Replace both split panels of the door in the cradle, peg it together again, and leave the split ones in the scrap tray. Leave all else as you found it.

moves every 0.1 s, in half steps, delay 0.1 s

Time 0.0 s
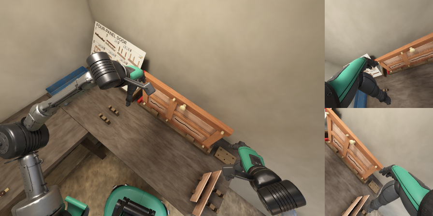C560 R578629273500600500536500593096t515488623i521606624m504606625r487607622l472604602e609625187 L490611329500600499463499407096t515512623i521394624m504394625r487393622l472396602e414609282

hold
R499492498e500504507 L500492497e507510510
R498476497e501504519 L499476496e523518523
R499460498e498496526 L499460496e537516528
R502454499e497488524 L499454498e541508523
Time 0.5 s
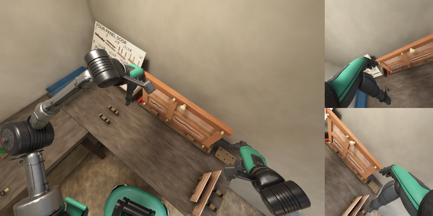C560 R578626272500600501536499593096t515488623i521606624m504606625r487607622l472604602e609625189 L489607329500600500463500407096t515512623i521394624m504394625r487393622l472396602e416611284

R500460500e497484520 L501460502e540504518
R500474500e498488514 L502476503e538510515
R501492502e498500511 L502494503e531520513
Re500506507 Le517520507
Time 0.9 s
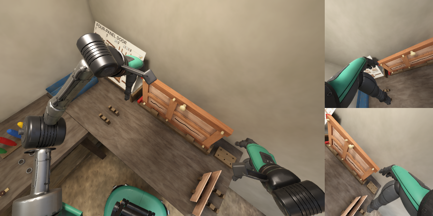C560 R578618272500600501536499593096t515488623i521606624m504606625r487607622l472604602e608622194 L489600329501600500463500407096t515512623i521394624m504394625r487393622l472396602e425612288

hold
hold
hold
R499498498 E503500
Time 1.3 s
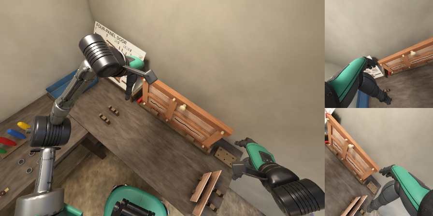C560 R578619273500600500536500593096t515488623i521606624m504606625r487607622l472604602e608623194 L490601329500600499463500407096t515512623i521394624m504394625r487393622l472396602e427615289

L499498498 E521502
E549504
E574506
E581506
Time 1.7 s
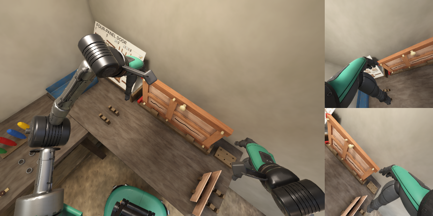C560 R578619273500600500536499593096t515488623i521606624m504606625r487607622l472604602e608623194 L490601329500600500463500407096t515512623i521394624m504394625r487393622l472396602e427615289

E564504
hold
hold
hold
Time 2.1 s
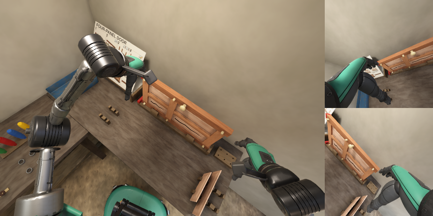C560 R578619273500600501536499593096t515488623i521606624m504606625r487607622l472604602e608623194 L490601329500600500463500407096t515512623i521394624m504394625r487393622l472396602e427615289

hold
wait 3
B502503497
B508512491
B515524482
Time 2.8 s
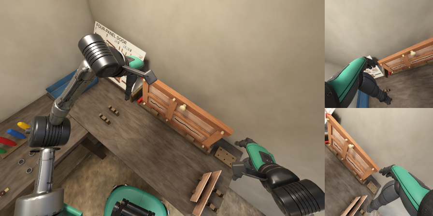C560 R578619272500600501536499593096t515488623i521606624m504606625r487607622l472604602e608623194 L490600329500600500463500407096t515512623i521394624m504394625r487393622l472396602e427615289

B523535473
B529543466
B534549462
B535552459
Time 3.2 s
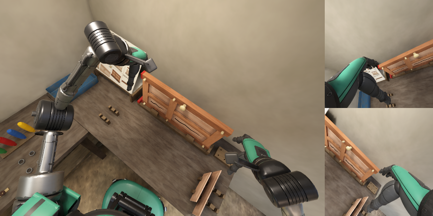C560 R575619278500600501543499590096t515488623i521606624m504606625r487607622l472604602e599623198 L491600341500600500456500410096t515512623i521394624m504394625r487393622l472396602e425615306

B535551459
B533548461
B529542467
B523534473
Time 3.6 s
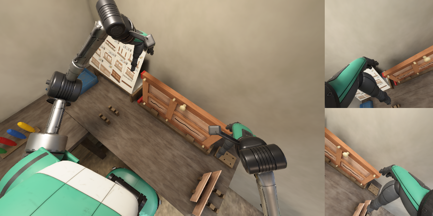C560 R570619290500600500553499585096t515488623i521606624m504606625r487607622l472604602e585623207 L494601362500600499446500416096t515512623i521394624m504394625r487393622l472396602e425615334

B515523481
B507512490
hold
hold
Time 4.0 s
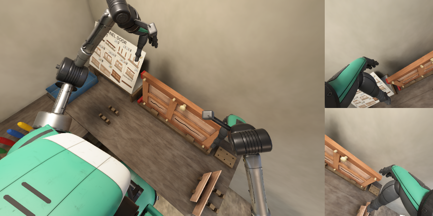C560 R568619296500600500558500581096t515488623i521606624m504606625r487607622l472604602e579623211 L497601373500600499441499419096t515512623i521394624m504394625r487393622l472396602e426615348

hold
hold
hold
hold
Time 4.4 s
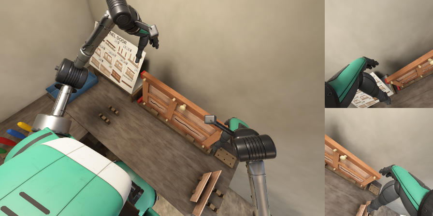C560 R569619294500600501558499581096t515488623i521606624m504606625r487607622l472604602e579623211 L497600370500600500441500419096t515512623i521394624m504394625r487393622l472396602e426615348

hold
hold
hold
hold
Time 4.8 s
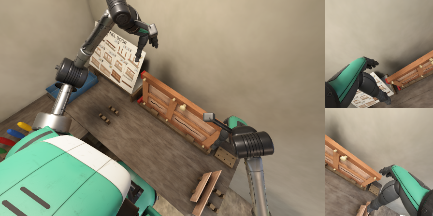C560 R569619295500600500558499581096t515488623i521606624m504606625r487607622l472604602e579623211 L497601371500600500441500419096t515512623i521394624m504394625r487393622l472396602e426615348

hold
Rr500497501
Ri501500500m501500500r500476499l501488505
Ri502500500m502500500r501442481l504457504
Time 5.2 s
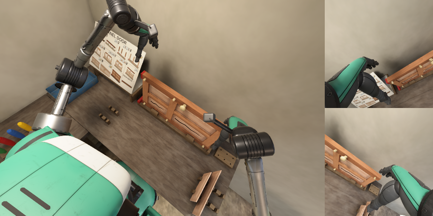C560 R569619295500600500558499581096t515488623i521606624m504606625r487606622l472604602e579623211 L497601371500600500441500419096t515512623i521394624m504394625r487393622l472396602e426615348

Ri502500500r502441455l507438480
Rr503463450l506451456
Rr502489468l503479457
Rr501499489l500498479
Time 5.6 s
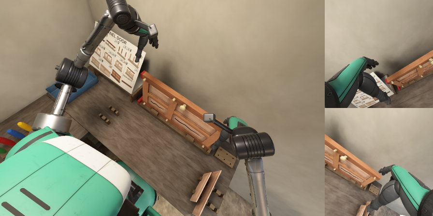C560 R569619294500600500558499581096t515488623i523605624m506606625r489541581l478541585e579623211 L497601371500600500441500419096t515512623i521394624m504394625r487393622l472396602e426615348

Rl500500495
Rr500501496l500501496
Lr500504501
Li501500500m501500500r500524499l501512505
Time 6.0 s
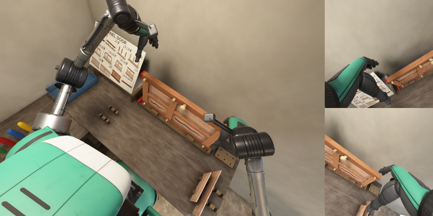C560 R569619295500600500558499581096t515488623i523606624m506606625r490540569l479538562e579623211 L497601371500600500441500419096t515512623i521394624m504394625r487393622l472396602e426615348

Li502500500m502500500r501558481l504543504
Li502500500r502559455l507562480
Lr503537450l505549456
Lr501510468l503521458
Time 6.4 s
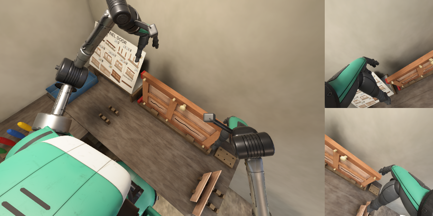C560 R569619295500600500558499581096t515488623i523606624m506606625r490540567l478539560e579623211 L497601371500600500441500419096t515512623i523395624m506394625r488450602l476440605e426615348

Lr501501490
Lr500500498l500499492
Lr500500498l500499497
R496500505501500502500 Lr500499495l500500497
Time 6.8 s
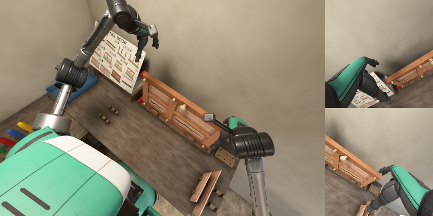C560 R569619295500600500558499581096t515488623i523606624m506606625r490540567l478539559e579623211 L497601371500600500441500419096t515512623i523394624m506394625r490460571l478461562e426615348

R487504514505498504500 Lr500500498
R478508527507496510500 Lr500500498
R467512540510496515500e502504512
R452514550516496521500e500500513
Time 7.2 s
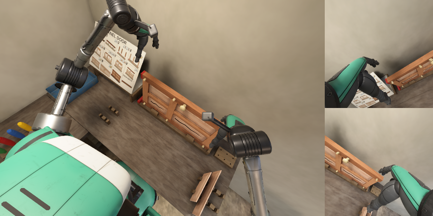C560 R566620298497600503557499582096t515488623i523606624m506606625r490540567l478539559e579623212 L497601371500600500441500419096t515512623i523394624m506394625r490460567l478461559e426615348

R439516560519494526500e499502516
R424518565519494535500e501508522
R410518570520494542500e499506528
R396518573520494551500e499514532
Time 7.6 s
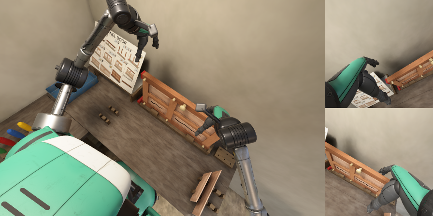C560 R553623310477596514554500584096t515488623i523606624m506606625r490540567l478539559e579624216 L497600371500600500441500419096t515512623i523394624m506394625r490460566l478461559e426615348

R384512571518496560500e498516535
R372510566514496569500e497514533
R365502558512498578500e495514534
R363494550505500586500e495518537
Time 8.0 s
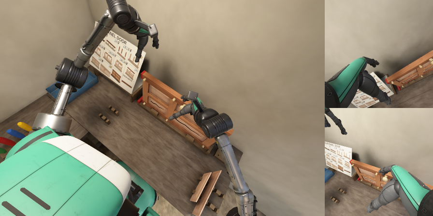C560 R527625325440577523548512587096t515488623i523606624m506606625r490540567l478539559e578626224 L497601371500600500441500419096t515512623i523394624m506394625r490460566l478461559e426615348

R364486543498500594500e491522543
R372478536490500600500e489524544
R383472531483502604500e489524542
R398472525474502609500e488526541
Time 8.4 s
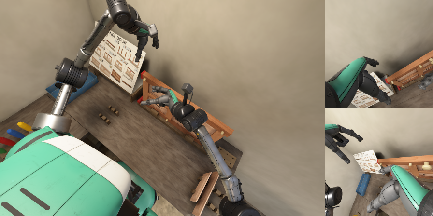C560 R498621334406525522531540586096t515488623i523606624m506606625r490540567l478539559e576630233 L497600371500600500441500419096t515512623i523394624m506394625r490460566l478461559e426614348

R415470523468502610500e484528542
R434474526460502612500e482530543
R452480525455502612500
R469494528452502609500
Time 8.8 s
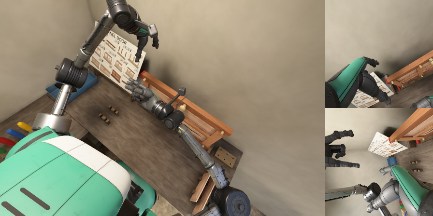C560 R480612339414456526487568573096t515488623i523606624m506606625r490540567l478539559e573636242 L497601371500600500441500419096t515512623i523394624m506394625r490460566l478461559e426615348

R482506530451502608500e479532536
R494520531449502604500e473528539
R501534527451502600500e475528534
R506548524453504595500e474528532
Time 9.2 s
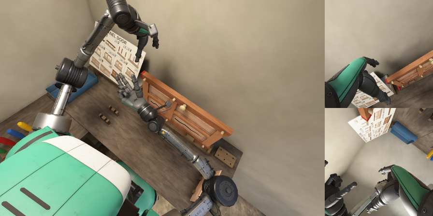C560 R477611346466421551435559548096t515488623i523606624m506606625r490540567l478539559e568642250 L497600371500600500441500419096t515512623i523394624m506394625r490460566l478461559e426615348

R509560520456504591500e475526529
R511568517457506586500e476526527
R512574510461508580500e475524525
R511574503465512571500e476518524
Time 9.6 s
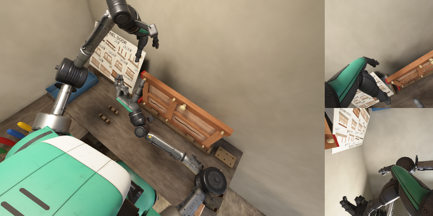C560 R481624352518437576409519537096t515488623i523606624m506606625r490540567l478539559e563647256 L497601371500600500441500419096t515512623i523394624m506394625r490460566l478461559e426615348

R508574498470512563500e477518521
R505570493475512556500e478520518
R505562488478512548500e480520513
R504556486480512540500e482514512
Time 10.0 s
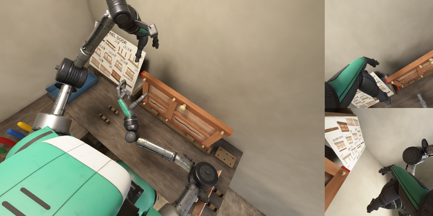C560 R484641352546471584411485544096t515488623i523606624m506606625r490540567l478539559e558652261 L497601371500600500441500419096t515512623i523394624m506394625r490460566l478461559e426615348

R502546487484512533500e484508513
R502538487489510526500e487508509
R500528491492506520500e489510506
R502518495495504512500e493504504
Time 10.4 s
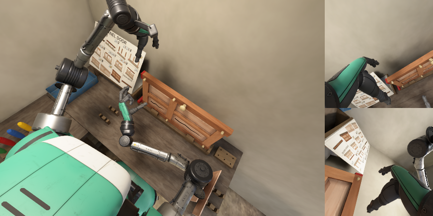C560 R485652349557494582421469553096t515488623i523606624m506606625r490540567l478539559e555654263 L497601371500600500441500419096t515512623i523394624m506394625r490460566l478461559e426615348

R501508497497504506500e497500504
hold
R500500500500500500500
hold
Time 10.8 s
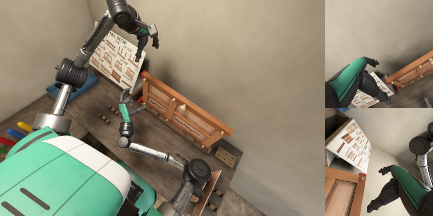C560 R486655349559500581424466556096t515488623i523606624m506606625r490540567l478539559e554655263 L497601371500600500441500419096t515512623i523394624m506394625r490460566l478461559e426615348

hold
R498502517t500505501i500491501m500494500 L509514504502502499500t500495501i501509501m500506500e492504502
R498508539t500511501i500486501m500489500 L520530512504504498500t500489501i501514501m500511500e481504503
R495514568t500511501i501486500m500488500 L531554520505506497500t500489501i500514500m500512500e476512506
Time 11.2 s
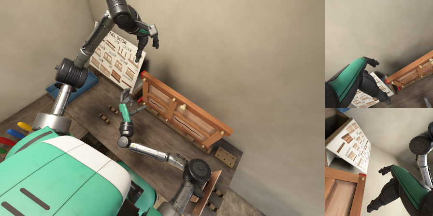C560 R486655350559500581424466556096t515489623i523603625m506605625r490540567l478539559e554655264 L498601372500600500441500419096t515511623i523397625m506395625r490460566l478461559e426615348

R496518590t500513500i501489500m500488500 L540572524507506496500t500487500i500511500m500512500e480526509
R500518598t500512500i500488500m500488500 L545590521505502497500t500488500i500512500m500512500e493542508
R508514591t500512500i500487500m500488500 L544598515504496498500t500488500i500506500m500512500e498546508
R518508568t500513500i500488500m500488500 L540604508498494501500t500494500i500505500m500505500
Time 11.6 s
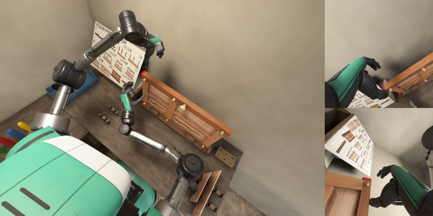C560 R485659367560500580424466556067t515505624i524585625m506589625r490540567l478539559e547655269 L506616376502600504438504421067t515495624i524415625m506411625r490460566l478461559e422620350

R521500543t500511500i500489500m500488500 L534602500496496502500t500496500i500503500m500505500
R515500519t500510500i500495500m500488500 L529600496495498503500t499500500i500501500m500501500
Rt500508500i500496500m500495500 L522590495494498501500t500491499i500505499m500505499r500500498l501499499
Rt500503500m501496500 L514570497t500499500i500501500m500502500r500500499l501500500
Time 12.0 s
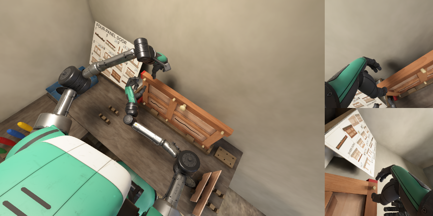C560 R488660378559500581424466556039t515519624i524571625m506573625r490540567l478539559e544654272 L513638377500600502441502419054t515488624i524420625m506419625r490460566l478461559e423630351

Rt500503500 L504546500498500501500t501493500i500504500m500504500
Rt500505499i500497499m500496499r500500499 L500522500t500502500i500498500m501500500r500500501l500500501
Rt500501500i500499500m500499500 Lt500501500
Li500498500
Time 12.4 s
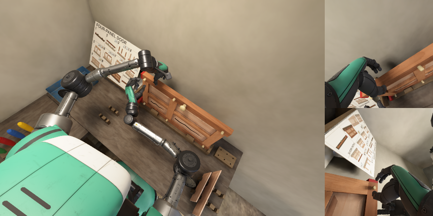C560 R488660378559500581424466555030t515524624i524569625m507569625r490540566l478539559e544654271 L515649376500600500441500419046t515483624i524423625m506422625r490460566l479461559e423635351

Rt500499500
R501500502t500502500i500498500m500497500 L502500499t500497500i500502500m500502500
R504498507t500504500i500495500m500495500 L504506498t500491500i500508500m500508500
R508496511t500504500i500495500m500495500 L505512497t500496500i500505500m500505500
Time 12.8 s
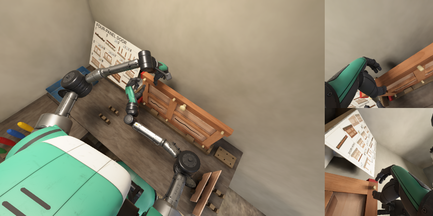C560 R489660378559500581424466555027t515525624i524568625m506567625r490540566l478539559e544654271 L515649376500600500441500419047t515484624i524422625m507422625r490460566l479461560e423635351

R514494518t500504500i500495500m500495500 L505520497501502497500t500494500m500502500r500500499l500500499
R518496522t500504500i500495500m500495500 L504526498t500499500i500501500m500501500l501500500
R516498521t500504500i500495500m500495500 L502530499t500497500i500504500m500504500l501500500
R510498515t500504500i500495500m500495500 L500530500t500496500l500500501
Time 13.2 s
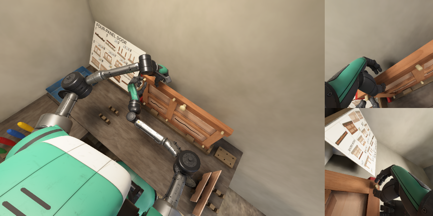C560 R492659382559500581424466556016t515530624i524561625m506561625r490540566l478539559e544654272 L516654376501600500440501420036t515478624i524427625m507427625r490460566l479461559e422637351

R506498508t500504500i500495500m500495500 L499522498i500504500m500504500
Rt500504500i500495500m500495500e499492503 L499514498t500496499i500501500m500501500e494500501
Rt500504500i500494500m500494500 Lt501490497i499505499m499505498r500499498l500500498
Rt500501500i500497500m500498499 L500502500t501483495i499508498m499509497r500500497l501500497
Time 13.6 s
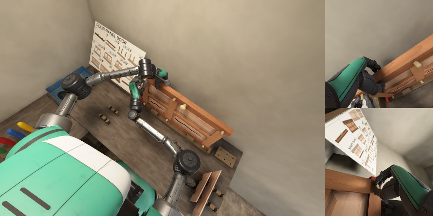C560 R493659383559500581424466555007t516534625i524555626m507556626r490540566l478539559e544653272 L516658376501600500440501420028t515474624i524430625m507430625r490460566l479461560e421639351

Rt500508497i499496498m499496497r500500499l500500499 Lt501483495i499509498m499509497r500500497
Rt501516494i498494497m499493496r500500497l501500497 Lt501484496i499509498m500509497r500500497l501499497
Rt502521492i497492496m499491495 Lt499495501
Rt501519493r500500497l501501497 Lt498496501
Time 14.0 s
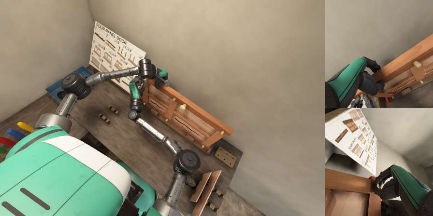C560 R493659383559500581424466555004t516536624i524554625m506555625r490540564l479539558e544653272 L516658376501600500440501420025t515472624i523432625m506432624r490460562l479460556e420639351

Ri498491496m499490495r500500497 Lt497497501r500500499
Rt501516495i498492497m500491496l500500498 Lt496494501
Rt501518493i498491496m500490495r500500497l500500498 Lt497492500
Rl500500498
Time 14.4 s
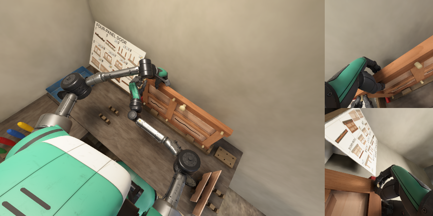C560 R492659383559500581424466555003t516537624i524554625m506554625r491540561l479540555e544653272 L516658376501600500440501420026t512476627i523435624m506434624r490460561l479460555e421639351

Rr500501497l500501498 Lt500492499
Ri497490496l500501498
hold
Rr499501499l500501498
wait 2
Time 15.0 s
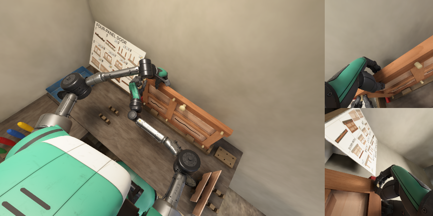C560 R492659383559500581424466555003t516537624i524554625m506554625r490541557l478542551e544653272 L516658376501600500440501420026t512475627i523435624m506434624r490460561l479460555e421639351

R493500490t500517494m500491496r500501499
R483500477
R477500469
R476500463
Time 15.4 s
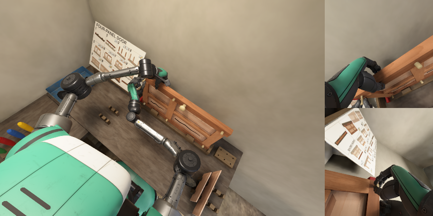C560 R490659380559500581424466555003t516537624i524555625m506554625r490542556l478542551e544653272 L516658376501600500440501420026t512476627i523435624m506435624r490460561l479460555e421639351

R479504452497502504500
R490508439493502508500e520508483
R526512434486504516500e541504467
R566518436479508525500e561502449
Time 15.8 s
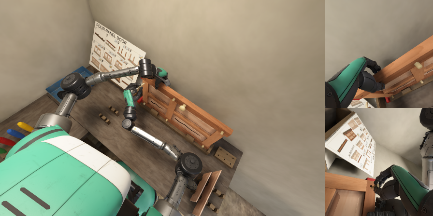C560 R488660369559505580426465557003t516537624i524555625m507554626r490542556l478542550e546655270 L516658376501600500440501420026t512476627i523435624m506435624r490460561l479460555e421639351

R587524438477508528500e569504434
R592524438475508529500e568498428
R590524439475508529500e565492422
R591524441475508529500e560488416
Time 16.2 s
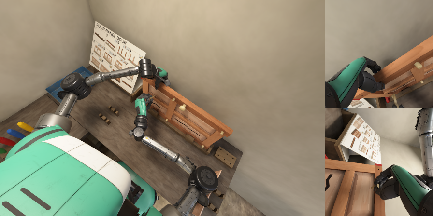C560 R505666356560531574437462567003t516537624i524555625m507554626r490542556l478542550e560656257 L516658376501600500440501420026t512476627i523435624m506435624r490460561l479460555e420639351

R591524441474508527500e555486412
R592524438474508527500e550480406
R591524436474508527500e543476402
R589522437476508527500e536468402
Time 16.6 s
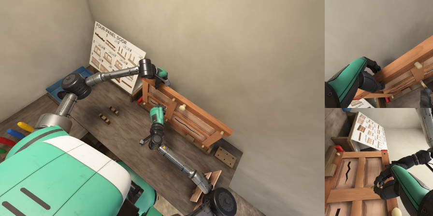C560 R524673343555555563448464577003t516537624i524555625m507554626r490542556l478542550e572653238 L516658376501600500440501420026t512476627i523435624m506435624r490460561l479460555e421639351

R588524435477508526500t499517494r500501500e526466400
R587522433476508524500
R583520431477508521500
R581520427479506520500
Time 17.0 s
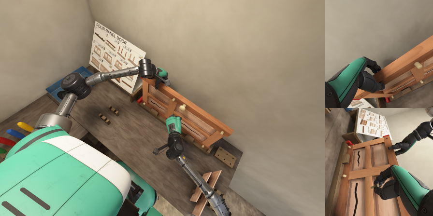C560 R542679329546574549459469586003t516537624i524555625m507555626r490543556l478542550e578646216 L516658376501600500440501420026t512476627i523435624m506435624r490460561l479460555e420639351

R580520424480506517500
R579518422482506514500
R573518420483506511500
R569516416484504508500
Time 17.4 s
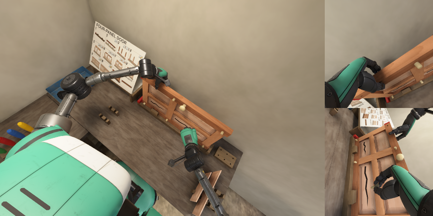C560 R559684312539585536465477591003t516537624i524554625m507555626r490543556l478542550e577639195 L516658376501600500440501420026t512476627i523435624m506435624r490460561l479460555e420639351

R564514412485502506500
R562512408488502502500
R562512408489504501500
R565516413489506501500
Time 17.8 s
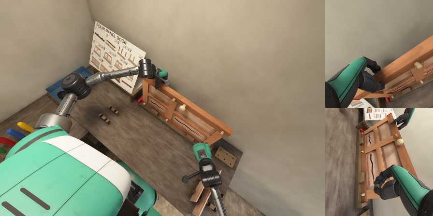C560 R572687293536589527468485593003t516537624i524554625m507555626r490543556l478542550e570635176 L516658376501600500440501420026t512476627i523435624m506435624r490460561l479460555e420639351

R577524432489510506500
R591532454488514511500
R601540485487518518500
R602546514487522523500
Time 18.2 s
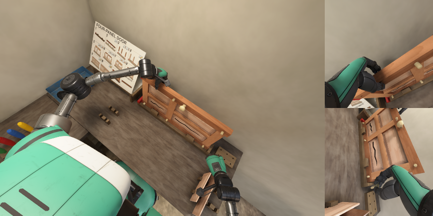C560 R589693280533593517476490597003t516537624i524554625m507555626r490543556l478542550e564632167 L516658375501600500440501420026t512476627i523435624m506435624r490460561l479460555e420639351

R597548537489524526500
R591546551492526527500
R585546561493526526500e545526605
R580548566493524524500e537522612
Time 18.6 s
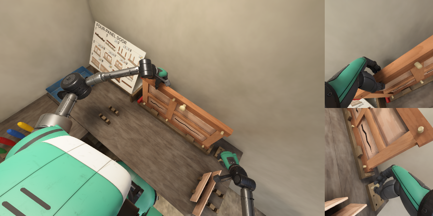C560 R609703287516599506495495600003t516537624i524554625m507555626r490543556l478542550e572637182 L516658376501600500440501420026t512476627i523435624m506435624r490460561l479460555e420639351

R570552564493522522500
R555560552494520519500
R533554532
R512542514499504503500i498490496m499490494
